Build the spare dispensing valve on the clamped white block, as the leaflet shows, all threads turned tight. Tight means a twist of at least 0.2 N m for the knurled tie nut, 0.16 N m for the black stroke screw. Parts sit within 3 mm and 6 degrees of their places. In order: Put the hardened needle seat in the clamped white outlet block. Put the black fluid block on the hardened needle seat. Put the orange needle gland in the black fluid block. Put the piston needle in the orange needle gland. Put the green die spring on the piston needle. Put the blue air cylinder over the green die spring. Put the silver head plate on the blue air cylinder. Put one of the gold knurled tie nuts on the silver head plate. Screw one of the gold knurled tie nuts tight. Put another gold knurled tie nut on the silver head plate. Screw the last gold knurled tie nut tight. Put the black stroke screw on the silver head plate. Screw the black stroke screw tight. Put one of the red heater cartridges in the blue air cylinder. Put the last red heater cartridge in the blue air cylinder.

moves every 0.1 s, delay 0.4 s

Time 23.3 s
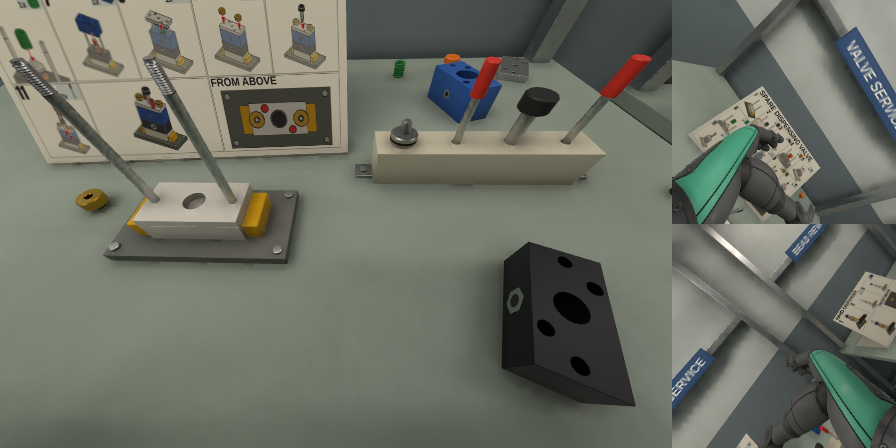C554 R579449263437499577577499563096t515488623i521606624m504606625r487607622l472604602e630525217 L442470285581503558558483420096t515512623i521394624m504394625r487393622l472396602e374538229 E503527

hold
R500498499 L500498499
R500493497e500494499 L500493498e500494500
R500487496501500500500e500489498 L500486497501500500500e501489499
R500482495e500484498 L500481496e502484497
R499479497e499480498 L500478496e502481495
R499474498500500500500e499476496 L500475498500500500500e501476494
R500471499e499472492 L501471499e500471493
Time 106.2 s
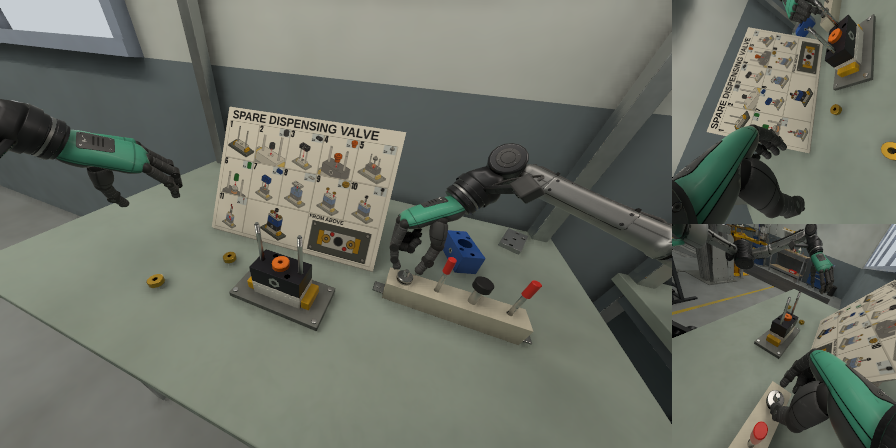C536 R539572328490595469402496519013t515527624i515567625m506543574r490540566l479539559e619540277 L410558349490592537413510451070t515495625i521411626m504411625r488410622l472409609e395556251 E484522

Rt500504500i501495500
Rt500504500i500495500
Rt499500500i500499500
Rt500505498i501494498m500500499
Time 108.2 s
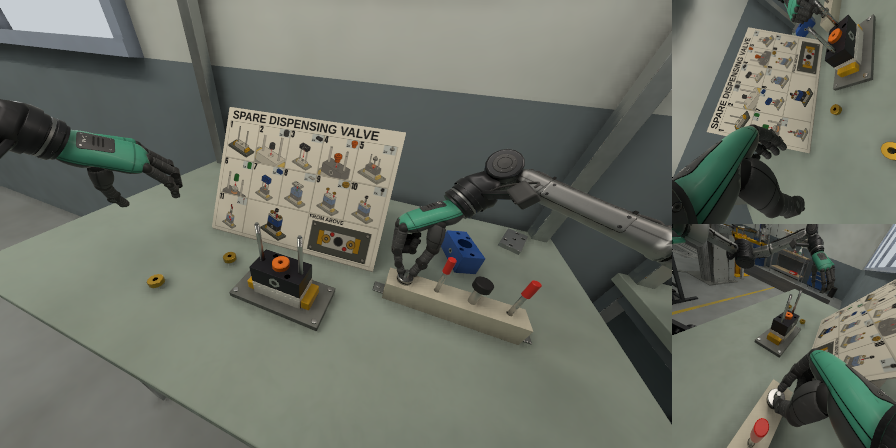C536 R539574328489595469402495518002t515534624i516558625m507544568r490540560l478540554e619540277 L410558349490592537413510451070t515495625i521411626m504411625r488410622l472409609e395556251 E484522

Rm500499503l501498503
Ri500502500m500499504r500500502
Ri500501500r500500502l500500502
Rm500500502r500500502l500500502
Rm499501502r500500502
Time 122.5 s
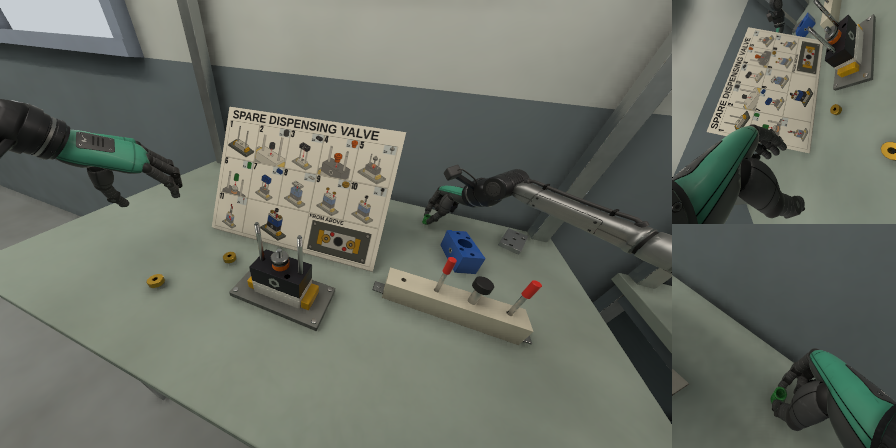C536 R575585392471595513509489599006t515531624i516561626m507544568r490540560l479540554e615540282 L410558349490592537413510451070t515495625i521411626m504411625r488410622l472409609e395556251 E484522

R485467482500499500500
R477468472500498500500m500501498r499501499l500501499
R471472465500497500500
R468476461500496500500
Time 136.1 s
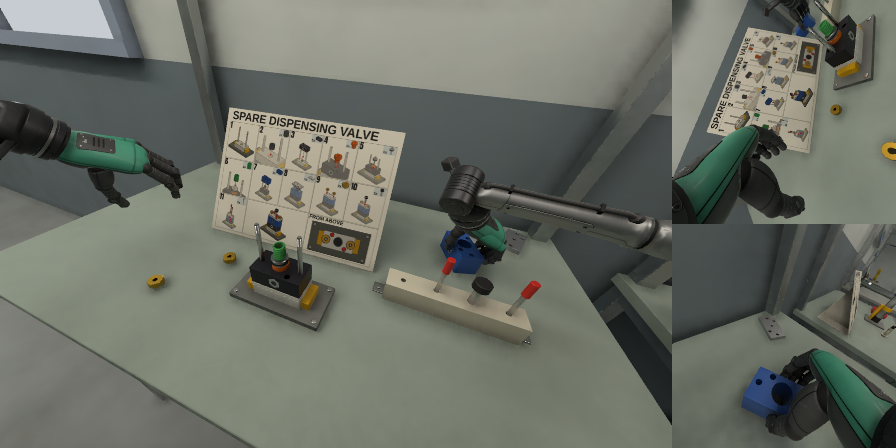C536 R582582355503595531600498496049t515512625i521575626m504576625r488575622l472574609e615531283 L410558349490592537413510451070t515495625i521411626m504411625r488410622l472409609e395556251 E484522

Rt502533492i499482496m500490498l501498500
hold
hold
R499489499
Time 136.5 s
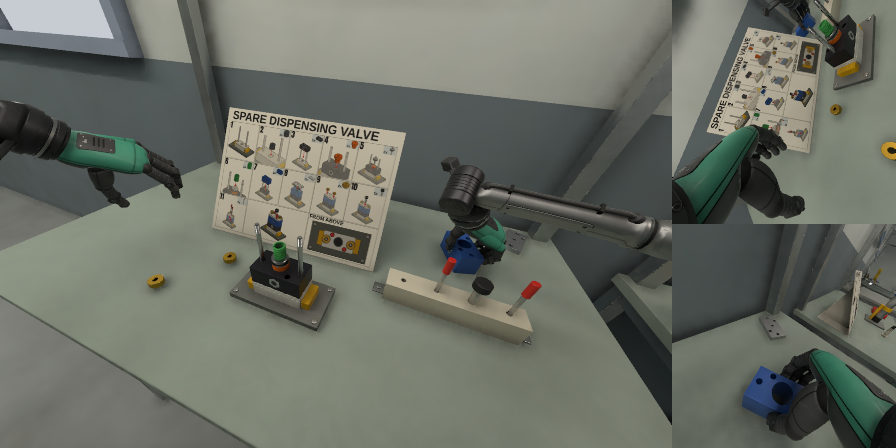C536 R582582355503595531600498496045t515515624i521574625m504574625r488574622l472574609e615531283 L410558349490592537413510451070t515495625i521411626m504411625r488410622l472409609e395556251 E484522

R496477498500499500500
R484465496501494500500e499489501
R472459491501490500500
R461460487500486500500
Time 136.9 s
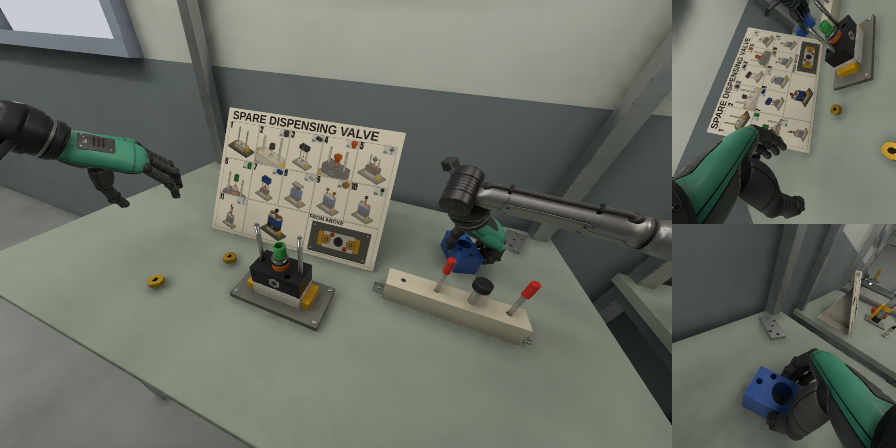C536 R582582355503595531600498496044t516515624i520574625m503574625r487574622l472573609e615531283 L410558349490592537413510451070t515495625i521411626m504411625r488410622l472409609e395556251 E484522

R456464485500484500500
R453468485500483500500
R452469485500482500500
R453469485500482500500e484482512
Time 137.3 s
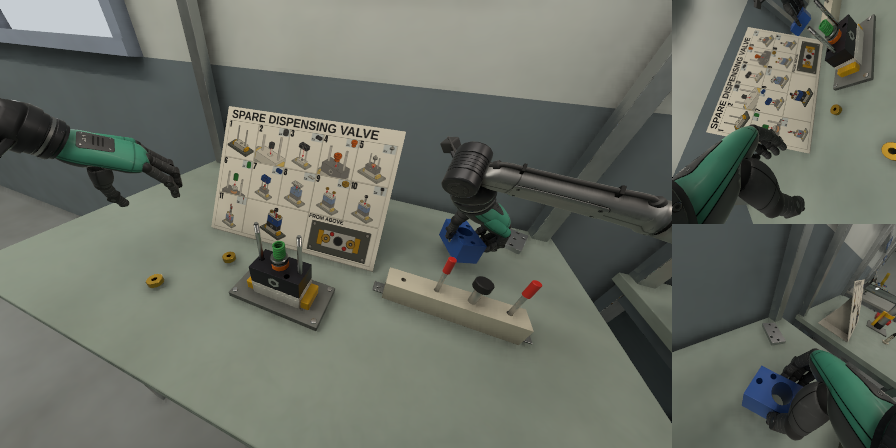C536 R576570353501595532600498504044t516515624i520574625m503574625r487573622l473573609e614527283 L410557349490592537413510451070t515495625i521411626m504411625r488410622l472409609e395556251 E484522

R453468485500482500500t500533491m501491497l500499500e483475510
R452468485500482501500e481468507
R452469485500482500500e479463504
R452472485500482500500e478464502
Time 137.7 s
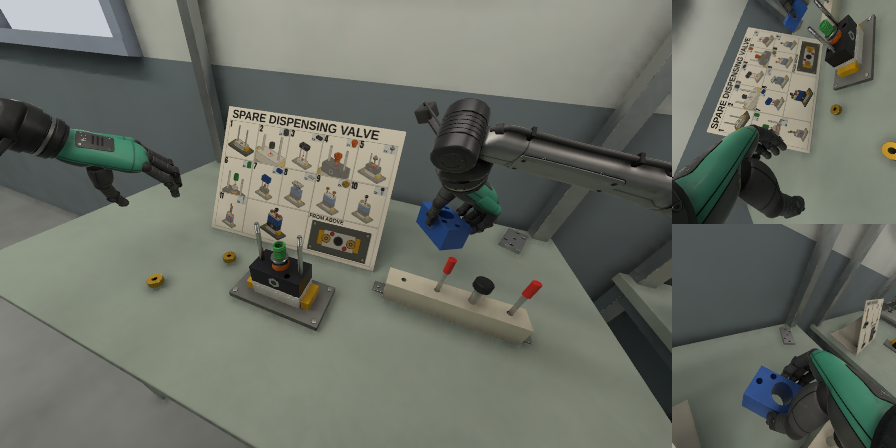C536 R557557347493595531596498527044t516515624i520574625m503574625r487573622l473573609e610523287 L410557349490592537413510451070t515495625i521411626m504411625r488410622l472409609e395556251 E484522

R451474485500482501500e476471504
R450478485499481501500e476480507
R448482484499480501500e474484508
R448487484500480500500e473487509
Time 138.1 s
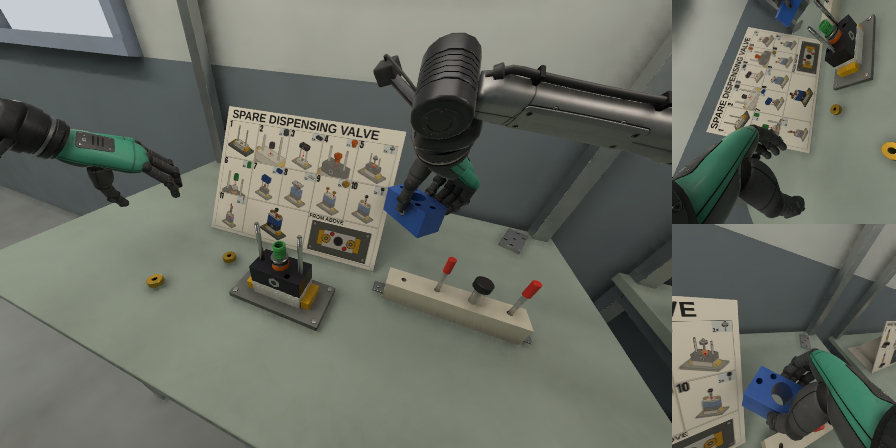C536 R537544341486595529586497551044t516515624i520574625m504574625r487573622l472573609e602510290 L410557349490592537413510451070t515495625i521411626m504411625r488410622l472409609e395556251 E484522

R448490484500481501500e472489509
R448492484500481501500e472490508
R449495485500480501500e473493508
R452502486500482501500e474496508
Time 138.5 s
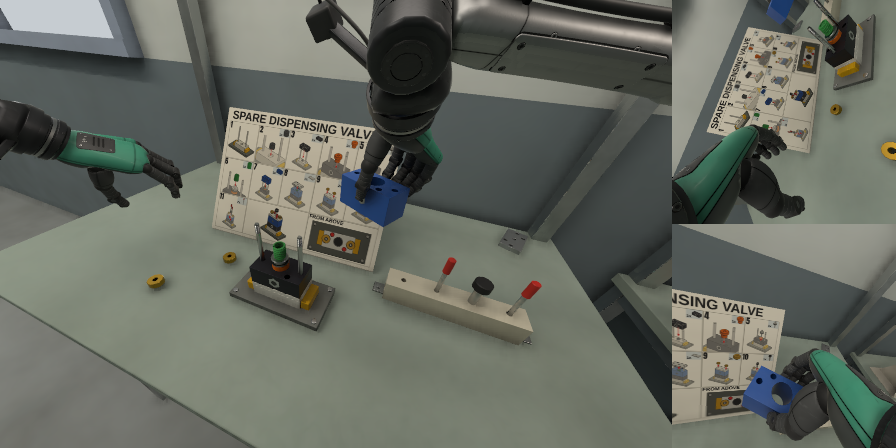C536 R516536335479595523569498572044t516515624i520574625m504574625r487573622l472573609e591500293 L410558349490592537413510451070t515495625i521411626m504411625r488410622l472409609e395556251 E484522

R459508488500485501500e477499508
R475514492500490501500e486504507
R490515497t499533492i501482496l499499500e496504504
R499510499e500503502
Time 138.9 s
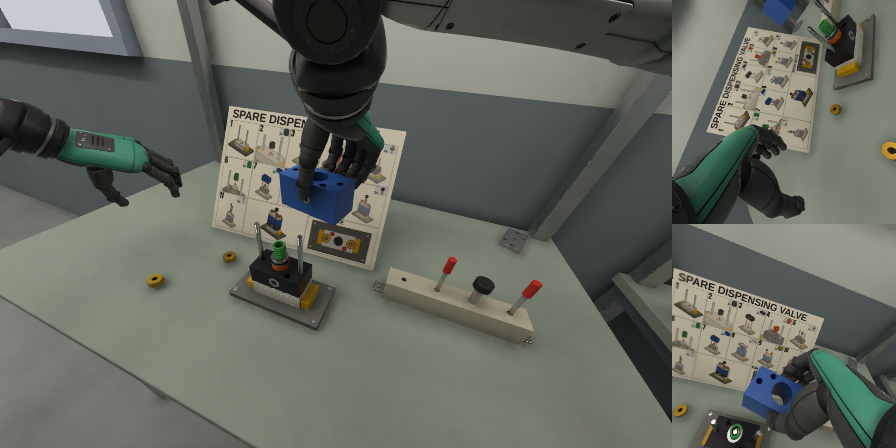C536 R494533328474595517547498588044t516515624i520574625m504574625r487573622l472573609e579496296 L411557349490592537413510451070t515495625i521411626m504411625r488410622l472409609e395556251 E484522

hold
Rt500533491i500483496l500498500
hold
R501499500
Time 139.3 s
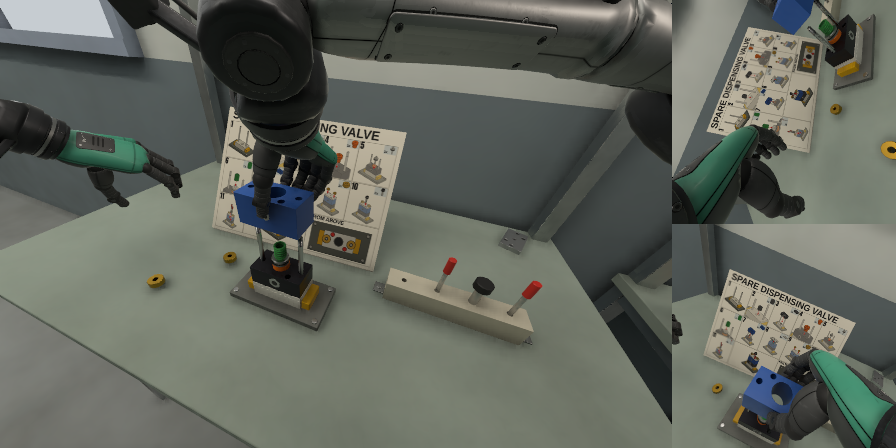C536 R482539324471595512533498594044t515515624i520574625m504574625r487573622l472573609e573497299 L410558349490592537413510451070t515495625i521411626m504411625r488410622l472409609e395556251 E484522

R501501500
R501502500
R500502500499501501500
R500501500
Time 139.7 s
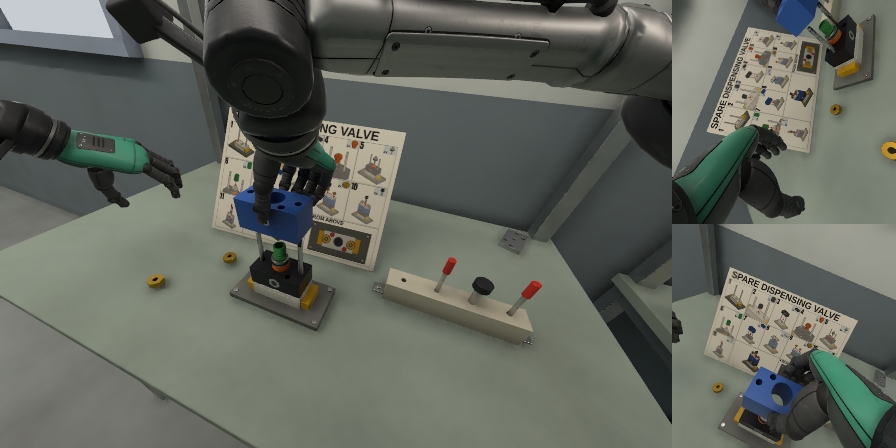C536 R482540324471595513533498594044t515514624i521573625m504574625r487574622l472573609e573497299 L410558349490592537413510451070t515495625i521411626m504411625r488410622l472409609e395556251 E484522

R500501499
R501501499
R501501499
R500501499
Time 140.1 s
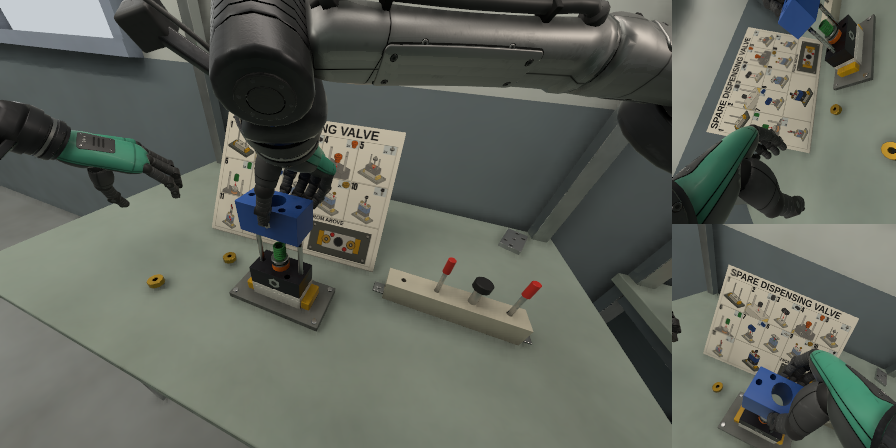C536 R482541325470595512534499594044t515514624i521573625m504574625r487574622l472573609e573498299 L410558349490592537413510451070t515495625i521411626m504411625r488410622l472409609e395556251 E484522

R500502499t501533491i499483496l501497500
R500503499
R501504500
R501504499
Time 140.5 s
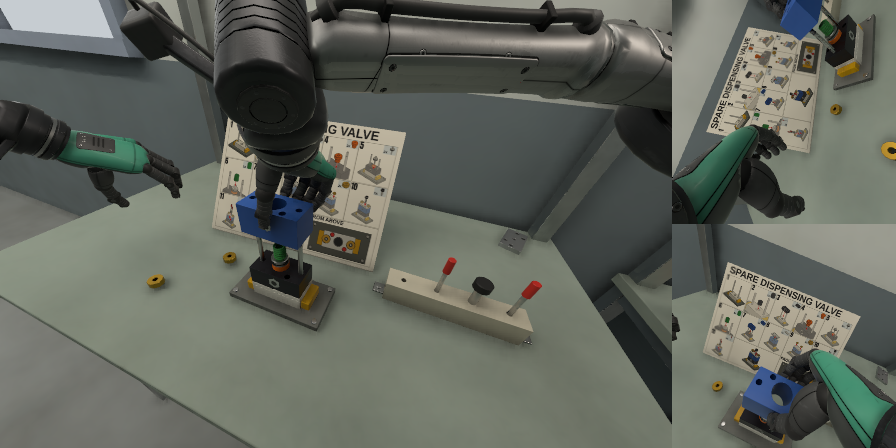C536 R482542325470595512534499594044t515514624i521573625m504574625r487574622l472573609e573498300 L410558349490592537413510451070t515495625i521411626m504411625r488410622l472409609e395556251 E484522

R500504499
R500504499
R500504499
R501503499
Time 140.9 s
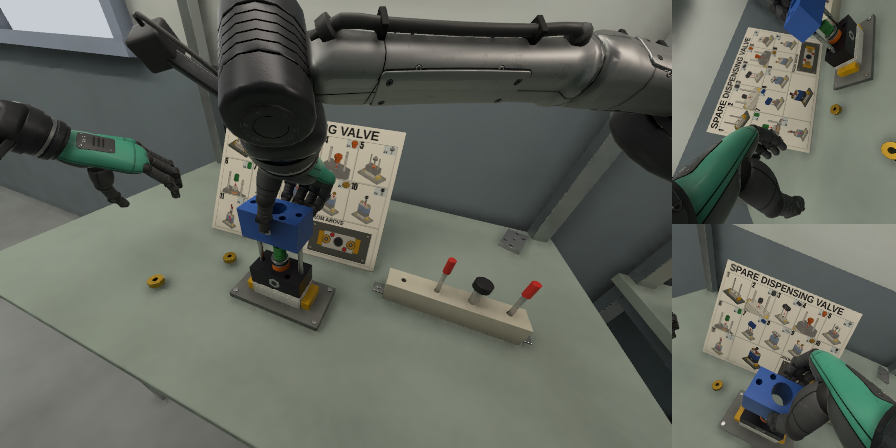C536 R482545325470595512534499594044t515514624i521573625m504574625r487574622l472573609e573499300 L410558349490592537413510451070t515495625i521411626m504411625r488410622l472409609e395556251 E484522

R501503500
R501503500
R500504499
R500504499
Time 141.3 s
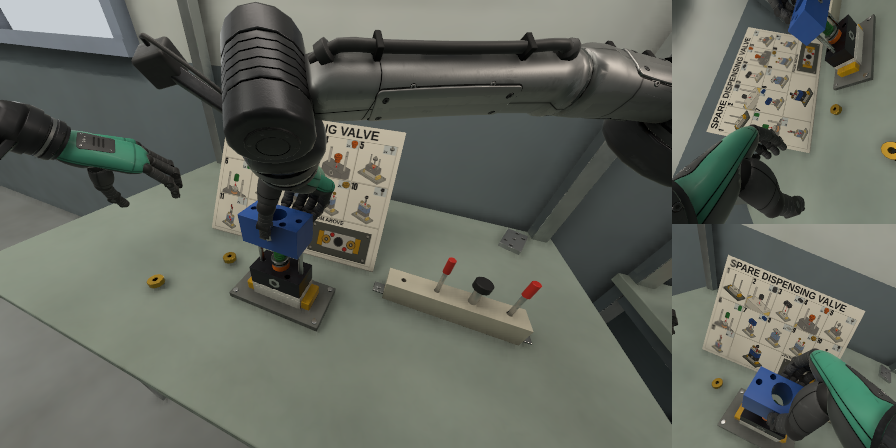C536 R482547324470595512534499594044t515515624i521574625m504574625r487574622l472573609e573500301 L410558349490592537413510451070t515495625i521411626m504411625r488410622l472409609e395556251 E484522

R500504499
R501504499
R501504499
R501503499
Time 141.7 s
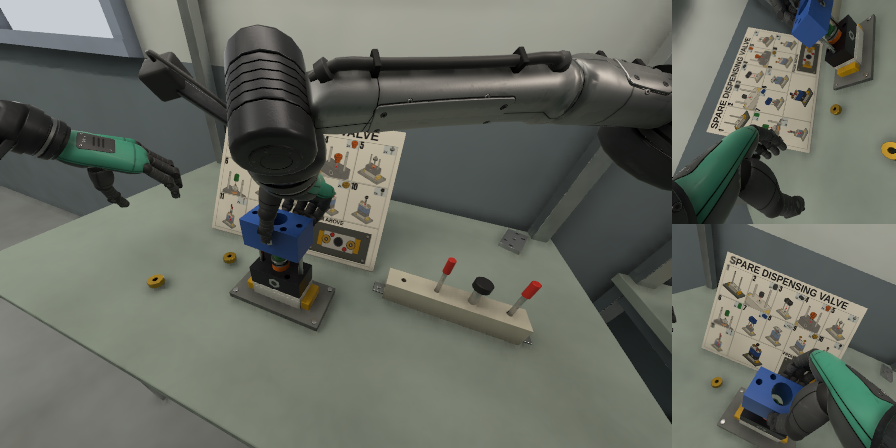C536 R482549325470595512534499594044t515515624i521574625m504574625r487574622l472573609e573501301 L410558349490592537413510451070t515495625i521411626m504411625r488410622l472409609e395556251 E484522

R500503499
R500504499
R500504499
R500504499e499498499
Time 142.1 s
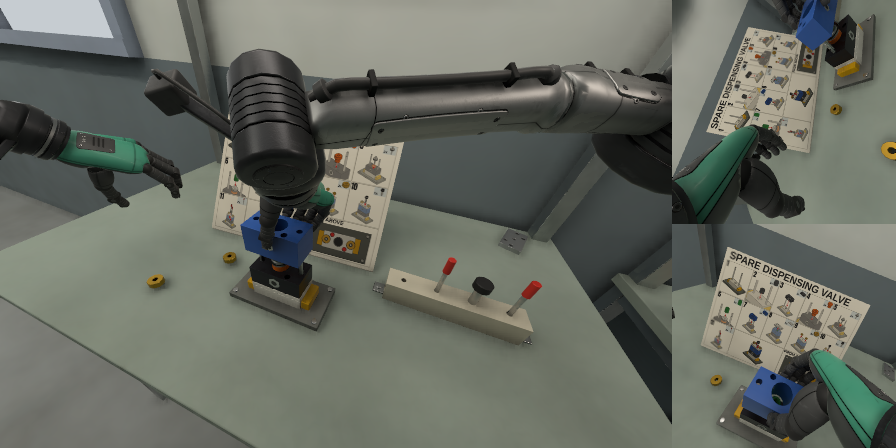C536 R482552325470595512534499594044t515515624i521574625m504574625r487574622l472573609e572502302 L410558349490592537413510451070t515495625i521411626m504411625r488410622l472409609e395556251 E484522

R500504499
R500503499
R501503499t502533491m500491498l500499500
R501504499
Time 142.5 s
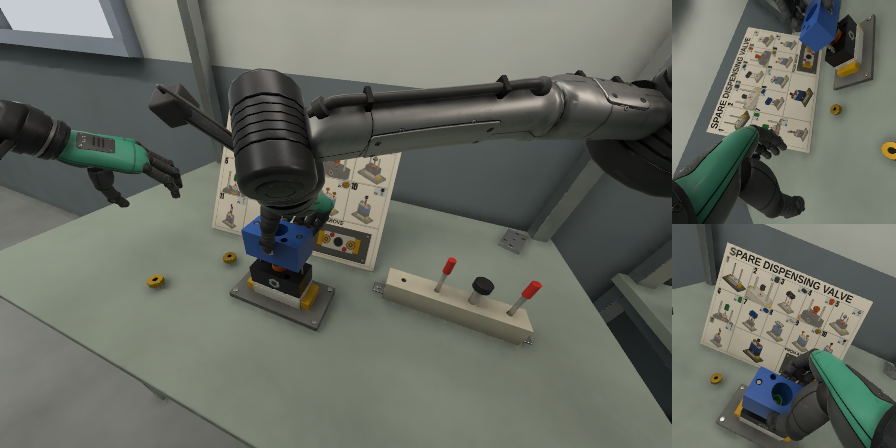C536 R482554325470595512534499594044t515515624i521574625m504574625r487574622l472573609e572503302 L410558349490592537413510451070t515495625i521411626m504411625r488410622l472409609e395556251 E484522

R501504499
R500504499
R500504499
R500504499
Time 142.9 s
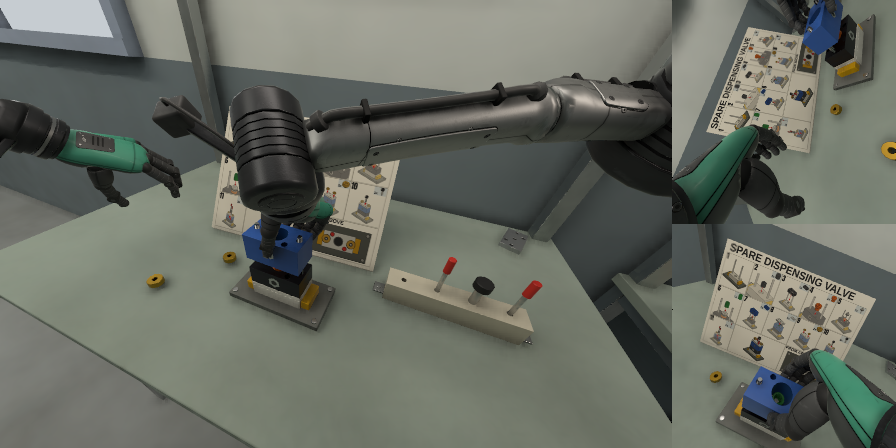C536 R482556324470595512534499594044t515515624i521574625m504574625r487574622l472573610e572503302 L410558349490592537413510451070t515495625i521411626m504411625r488410622l472409609e395556251 E484522

R500503499
R500503499
R500503499
R501503499500500500500
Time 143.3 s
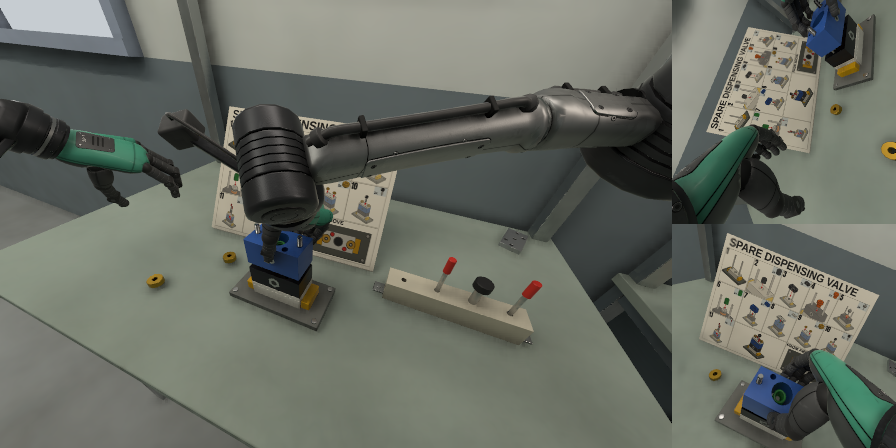C536 R482559324470595512534499594044t515515624i521574625m503574625r487574622l472573610e572504303 L410558349490592537413510451070t515495625i521411626m504411625r488410622l472409609e395556251 E484522

hold
hold
R500499500
hold
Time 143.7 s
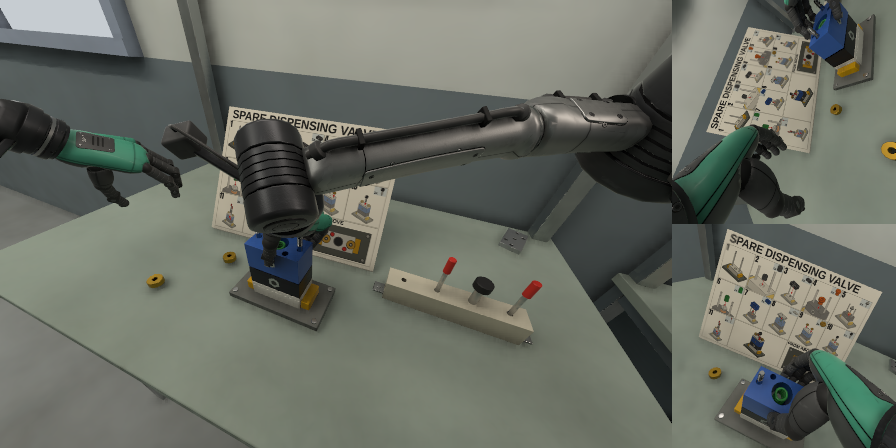C536 R482561324470595512534499594044t515515624i521574625m503574625r487574622l472573609e571505303 L410558349490592537413510451070t515495625i521411626m504411625r488410622l472409609e395556251 E484522

R500500499t500525495i500487497m501493498r501497499
Rt500509499i500496499m500498499r500499500l500499500
R500500500500499500500t500499500i500501500m500501500r500501500l500501500
Rt500499500i500501500m500501500r500501500l500502500
R500498499500500500500t500499500i500502500m500502500r500502500l500503500
R500489499t500499500i500502500m500503500r500503500l500503500
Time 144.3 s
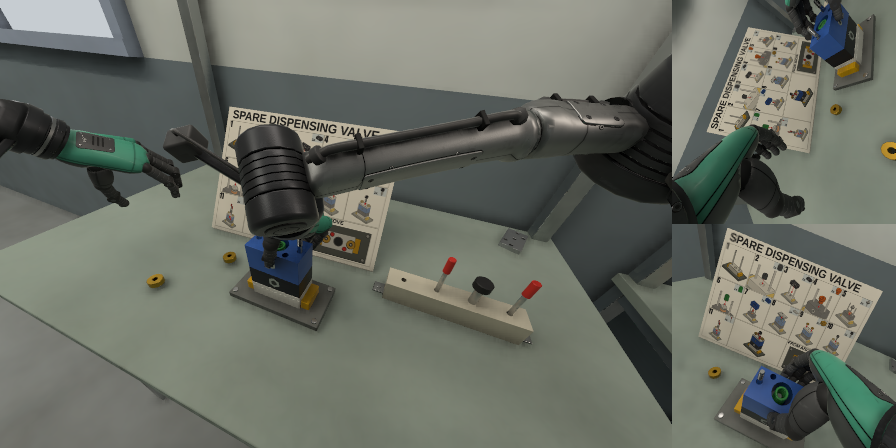C536 R482562325470595512534498594045t515515624i521574625m504574625r488574621l472573610e571505304 L410557349490592537413510451070t515495625i521411626m504411625r488410622l472409609e395556251 E484522

R500477500t500496499i500505500m500505500r500506500l500507500
R501463500t500493500i500510500m500510500r500511500l500512500e504486492
R504455500t500495500i500508500e506481488
R517459504502497497500t500498500l500505499e518488488
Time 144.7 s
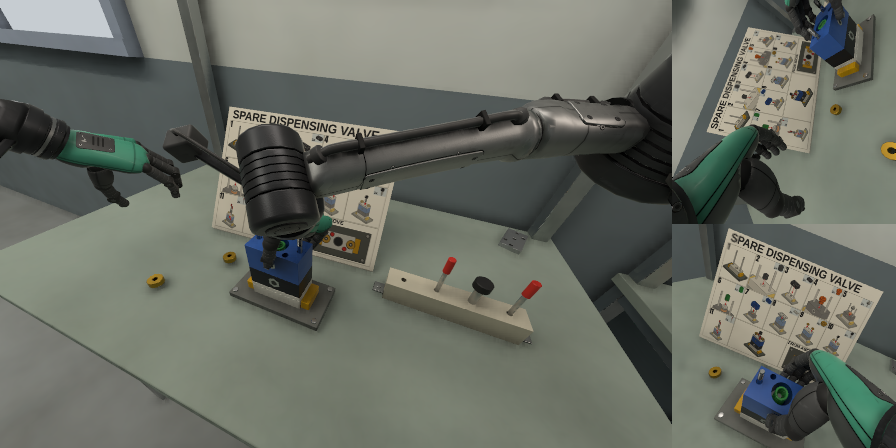C536 R482561324470595512534498594050t515512625i521577625m504576625r488576622l472576610e571505304 L410558349490592537413510451070t515495625i521411626m504411625r488410622l472409609e395556251 E484522

R532471510504494494500t500501500e532498487
R545486515506491492500e545507485
R551498517507490492500
R553502517507490491500
